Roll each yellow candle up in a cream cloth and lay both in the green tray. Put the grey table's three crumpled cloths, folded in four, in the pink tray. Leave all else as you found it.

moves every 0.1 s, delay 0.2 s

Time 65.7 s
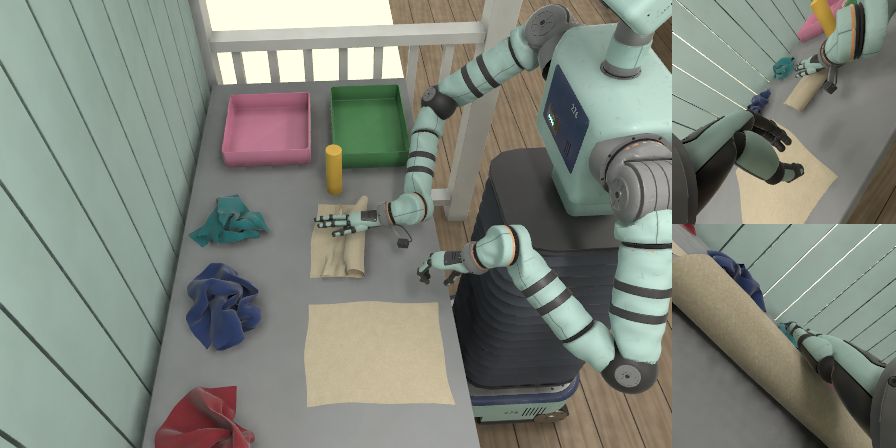C550 R502770463452588503412452505025t547587563i523620582m504629586e565712526 L554743412492600502597508476028t512481605i518440605m503440606e627721351

R496498502
R499498501 L501498501
hold
hold
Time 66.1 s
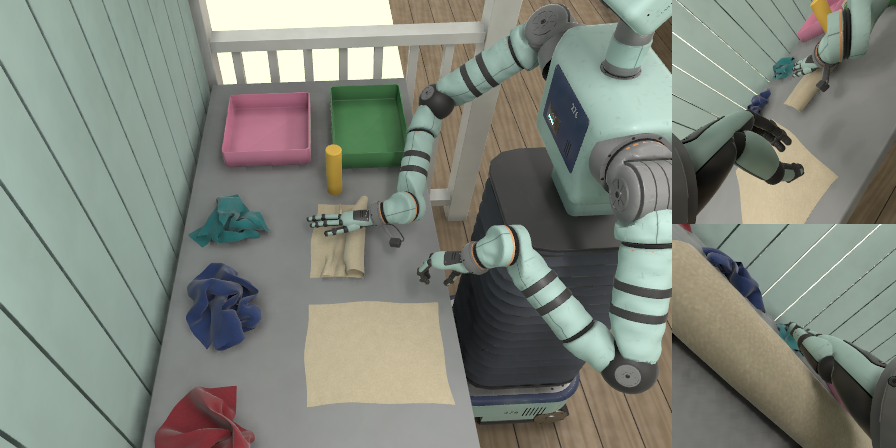C550 R500770464453588503412452504025t547587563i523620582m504629586e564711525 L554743412492600502597508476028t512481605i518440605m503440606e627721351

R502496500
R503493501
R506492501
R510492500
R520494499
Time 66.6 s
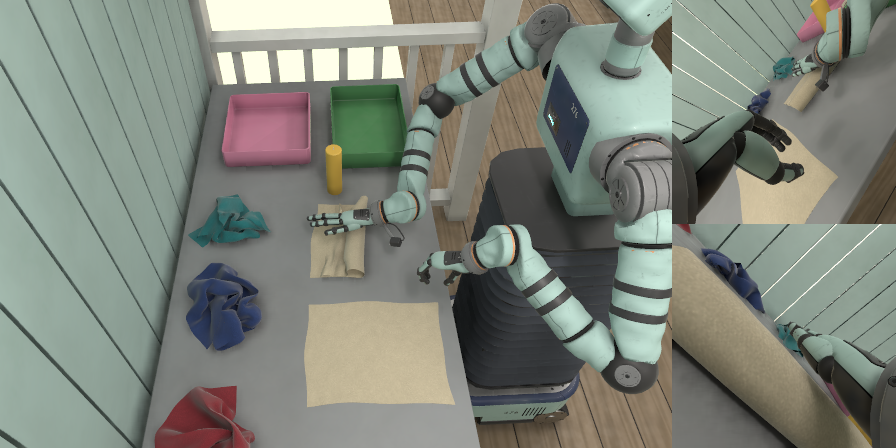C550 R500769464452588503412452504025t547587563i523620582m504629586e564711526 L554743412492600502597508476028t512481605i518440605m503440606e627721351

R531497499e511511508
R540498498500500501500e515514507
R544499497e518517506
R538499497e517515503
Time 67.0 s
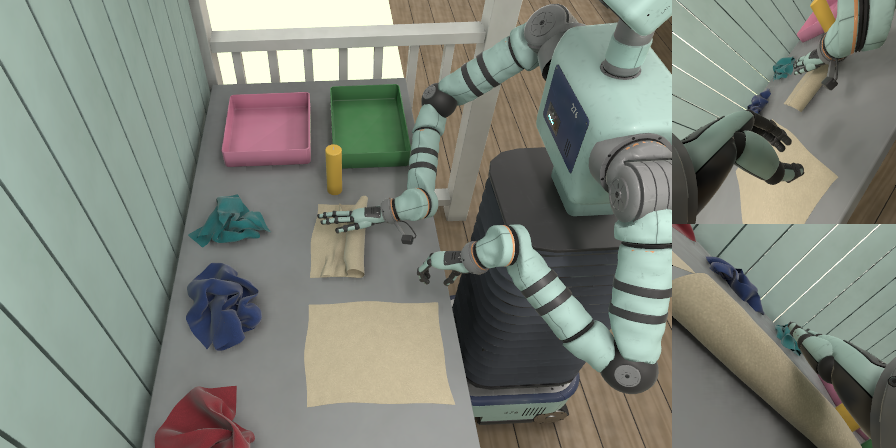C550 R511767463452588503412452504025t547587563i523620582m504629586e569715530 L554743412492600502597508476028t512481605i518440605m503440606e627721351

R529500498e514512501
R518500499
R509502500
R505503500
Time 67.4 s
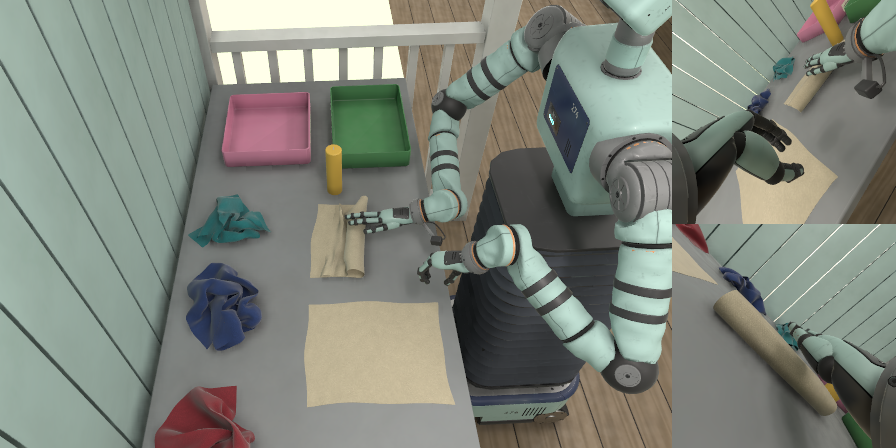C550 R525766462452588503413452504025t547587563i523620582m504629586e574720532 L554743412492600502597508476028t512481605i518440605m503440606e627721351

R504505501
R503506501
R503507501
R502506501
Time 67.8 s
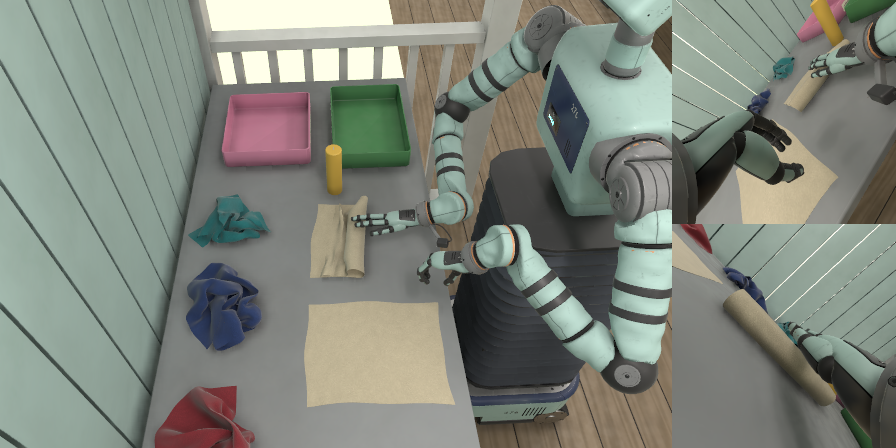C550 R528769462452588503412452504025t547587563i523620582m504629586e576722531 L554743412492600502597508476028t512481605i518440605m503440606e627721351

R501504500
hold
hold
hold
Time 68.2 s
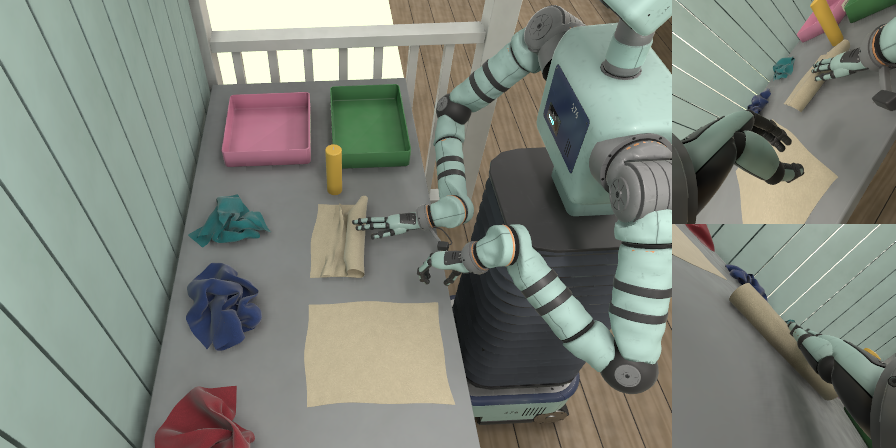C550 R528772462452588503413452504025t547587563i523620581m504629585e577722531 L554743412492600502597508476028t512481605i518440605m503440606e627721351

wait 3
R501501501
R500503501
R498502501
R494501501m500498502
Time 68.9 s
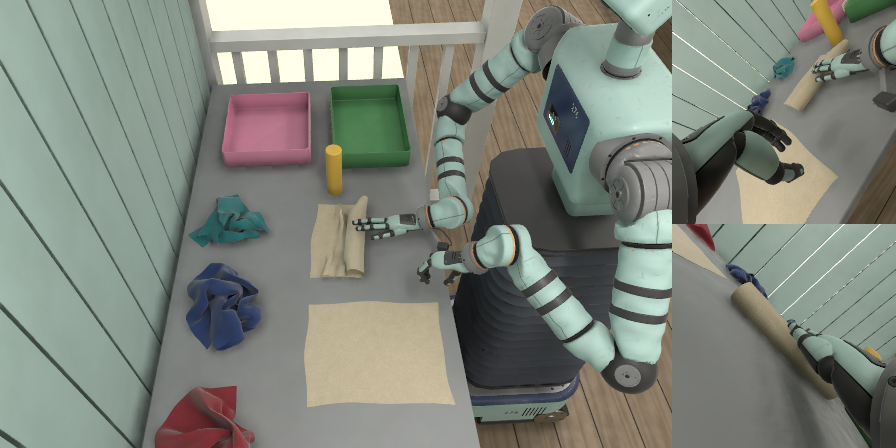C550 R528772462452587503413452504026t547587563i523621580m504630584e577722531 L554743412492600502597508476028t512481605i518440605m503440606e627721351

R490500501m500497503e492494498
R487500501i500497503e490493497
R486501502i500497504m500497503
R487502502i500496505
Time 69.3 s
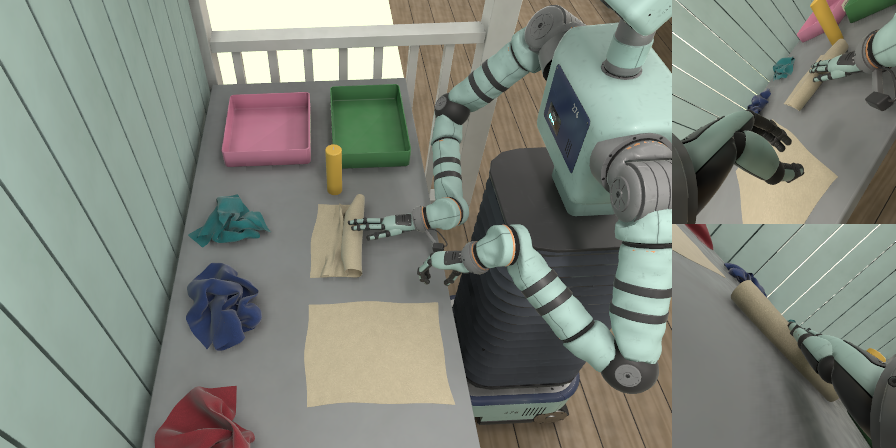C550 R525773462451587503413451504026t547587563i522623579m504630584e575721530 L554743412492600502597508476028t512481605i518440605m503440606e627721351

R487502501
R487502501i500495506m500499502
R486501502i500495506
R486500502i501494507
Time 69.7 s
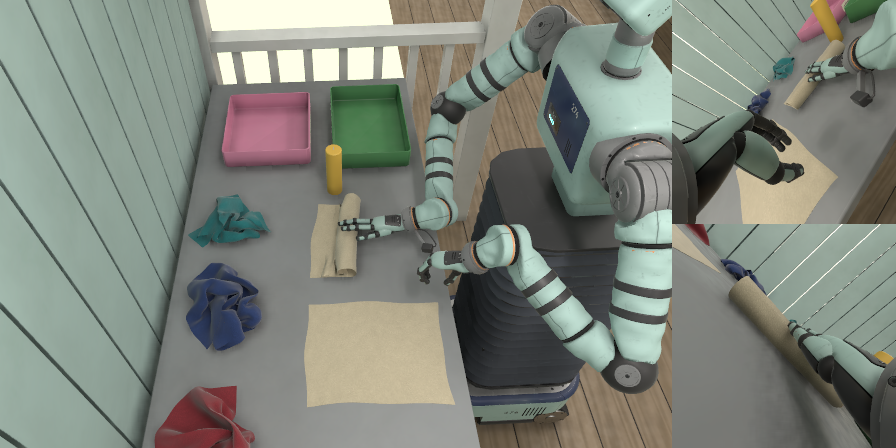C550 R517773462451587503413451505025t547587563i522622579m503628586e572718528 L554743412492600502597509476028t512481605i518440605m503440606e627721351

R486499502e491492497
R486499502m500501499e491492496
R485499502e492493496
R486499502
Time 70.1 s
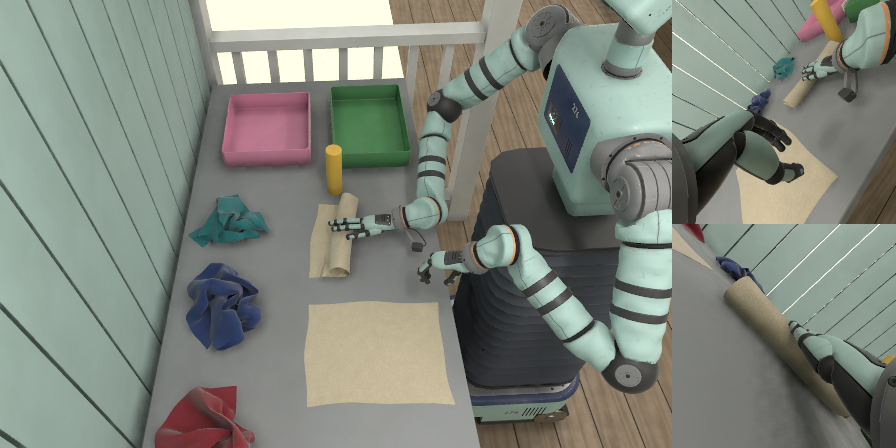C550 R512773463451587502413451505022t547588561i522619583m503628587e569716528 L554743412492600502597509476028t512481605i518440605m503440606e627721351

R486500502i500501498
R486500502i500503496
R486499502t501498503i500504496
R487499502t502497503
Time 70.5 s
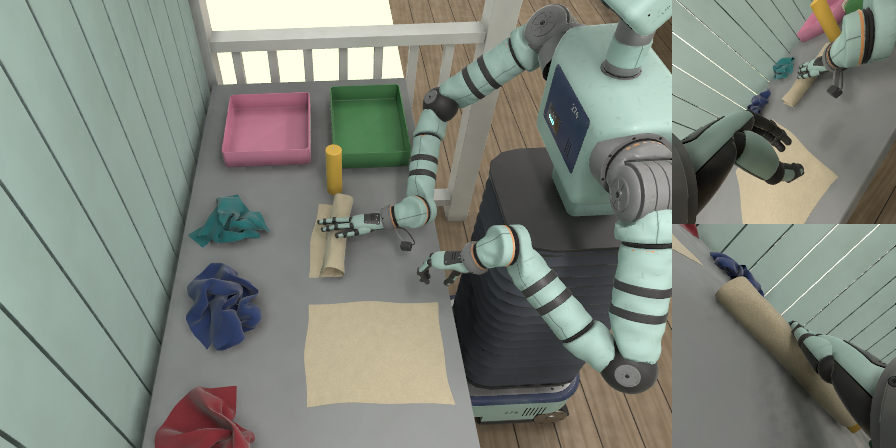C550 R504772463451587502413451505022t545589560i523618584m503629586e566713526 L554743412492600502597508476028t512481605i518440605m503440606e627721351

R489500502t502497504
R492501501
R496501501
Rt502497503
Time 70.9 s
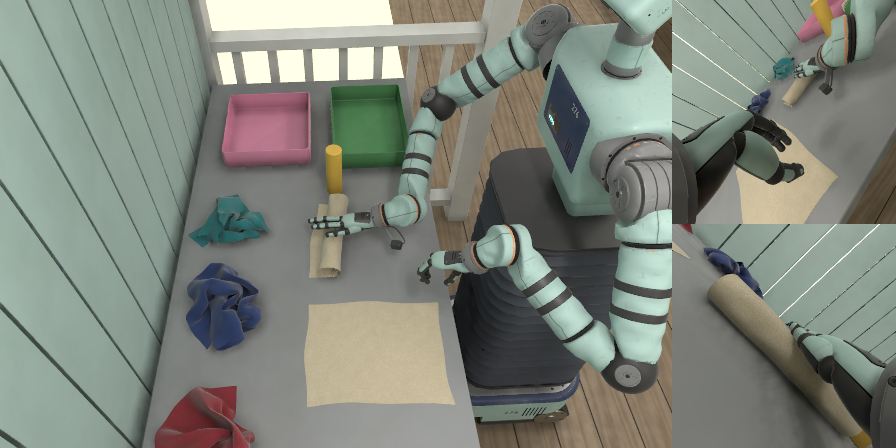C550 R499771463451587502413451505024t546588562i523621581m503629586e564712524 L554743412492600502597509476028t512481605i518440605m503440606e627721351

hold
hold
hold
hold
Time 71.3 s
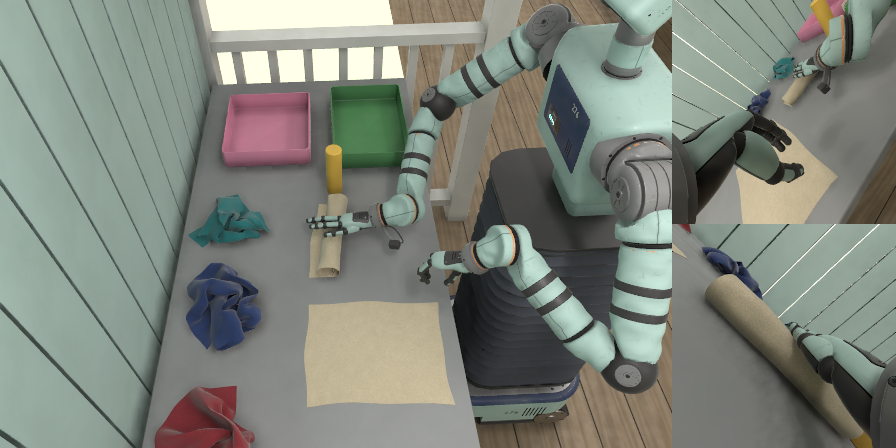C550 R499771463451587502413451505025t546587563i523621581m503629586e564711524 L554743412492600502597508476028t512481605i518440605m503440606e627721351

Rt503498502
hold
Rt501498502
R497501501t501498502
R493501501
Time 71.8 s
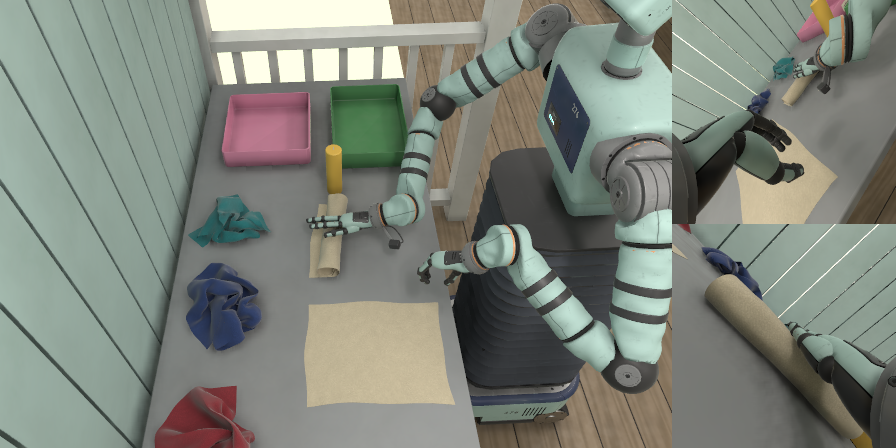C550 R499771463451587502413451505025t547587563i523621581m503629586e564711524 L554743412492600502597508476028t512481605i518440605m503440606e627721351

R490500501t501498502e494494494
R488500502t503498502
R487500502t504498502
R487500502
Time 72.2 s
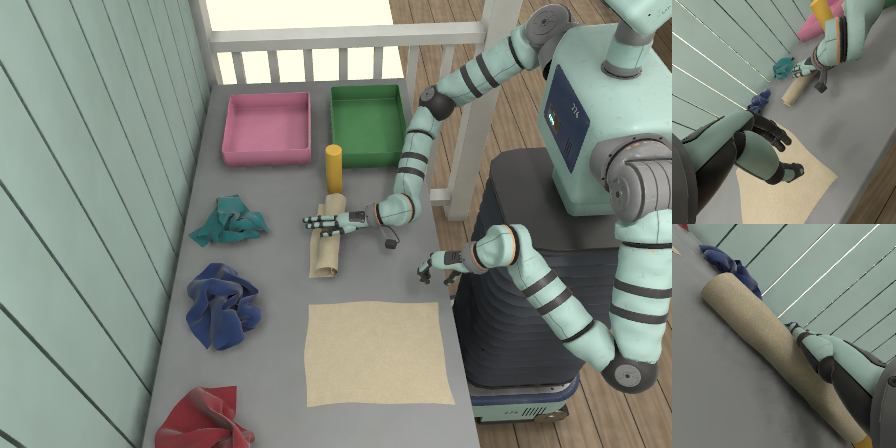C550 R495771464451587502413451505025t545587563i523621581m503629586e562709523 L554743412492600502597508476028t512481605i518440605m503440606e627721351

R487500502t501499501
R487500502t501499501
R488500502t500500501
R488500502
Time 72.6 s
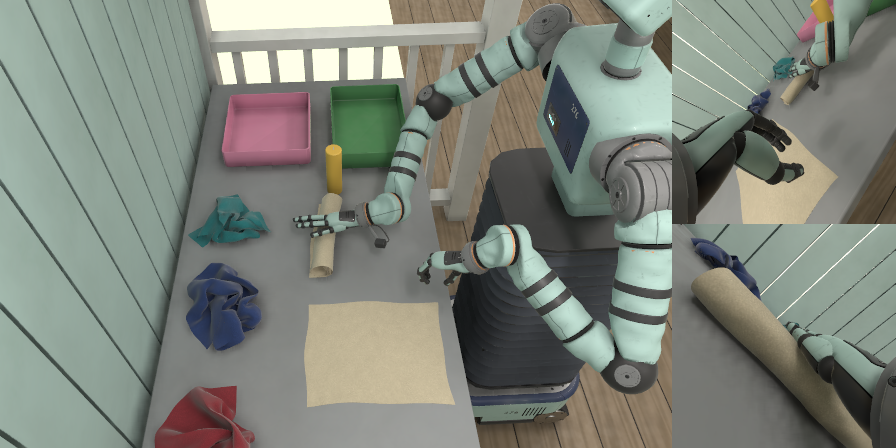C550 R490771464452588503413452505026t548586564i523621581m503629586e561708521 L554743412492600502597508476028t512481605i518440605m503440606e627721351

R487500502t501500500
R487500502t500500499
R487500502t500501499
R487500502t500500499
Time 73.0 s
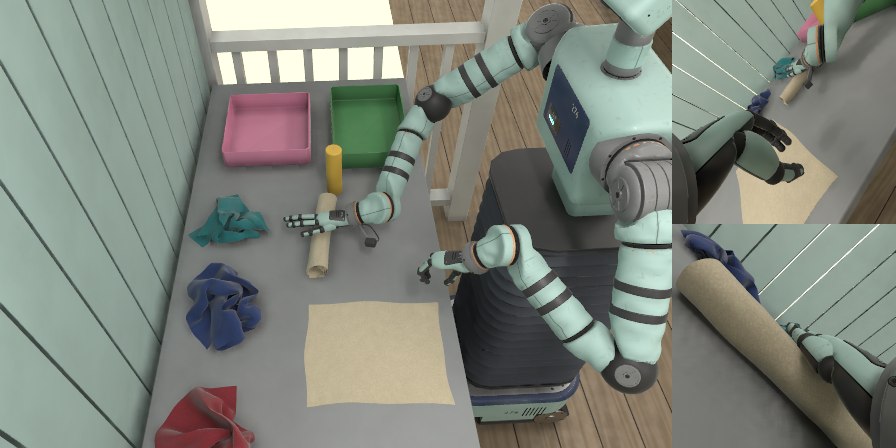C550 R484771465452588503412452505026t548586564i523621581m503629586e560706518 L554743412492600502597509476028t512481605i518440605m503440606e627721351

R487500503t499501499
R487500503
R487500503t498501499
R489500502
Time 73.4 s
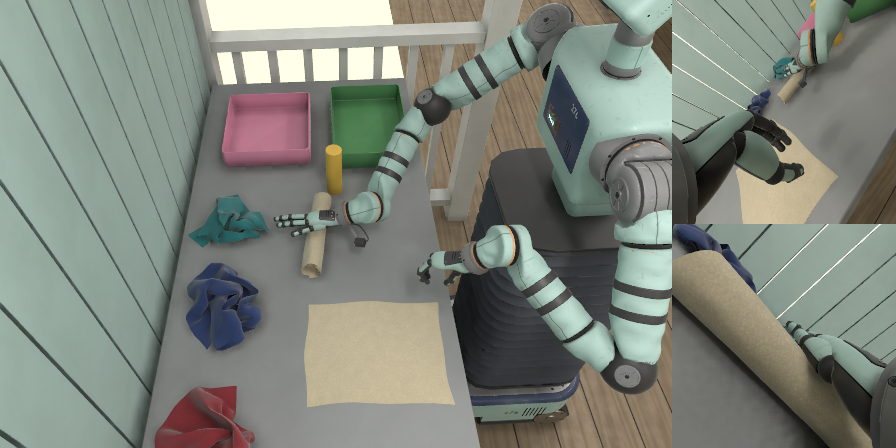C550 R477771465452588503412452504026t548586563i523621581m503629586e559705512 L554743412492600502597508476028t512481605i518440605m503440606e627721351

R491499501
R495499501
R498499501t499500500
hold
